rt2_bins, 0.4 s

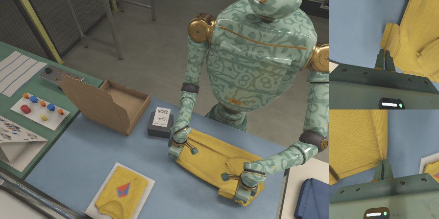R 475 -166 33, 23 0 -97, 97 -1 23, 4. L 541 145 81, 19 1 -98, -98 1 -19, 5. Base. Camera 854 -15 1060, -49 -26 -83, -43 90 -3

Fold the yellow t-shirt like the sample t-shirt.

0 116 129 134 128 102 128 248 88 129 144 127 103 128 239 128 128 128
